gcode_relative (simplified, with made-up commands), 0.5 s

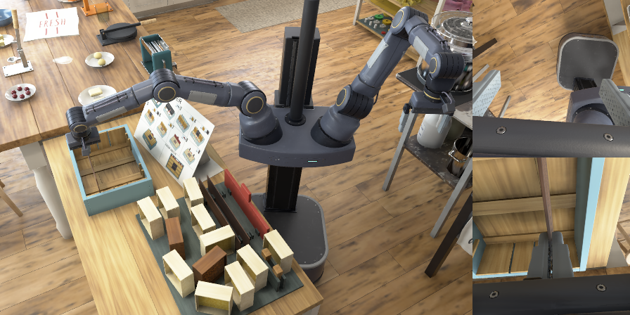R 211 -813 163, -30 -16 -94, 46 -89 0, 2. L 363 328 456, 0 0 -100, 0 -100 0, 110. Base. Camera 1408 -217 1314, -72 -1 -70, -4 100 2

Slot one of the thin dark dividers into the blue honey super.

T1 G91 G1 X0.0 Y-0.4 Z-38.3 A0.0 B0.0 C0.0 S0.2
